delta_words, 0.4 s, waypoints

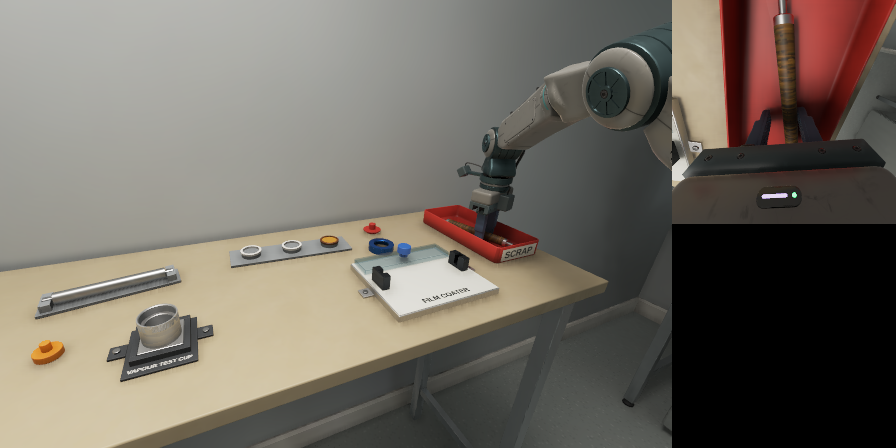R 377 320 722, 0 100 0, 78 0 62, 38. Base. Camera 339, 1 38 92, 100 -2 0

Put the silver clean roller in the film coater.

R up 18 tipaway 0
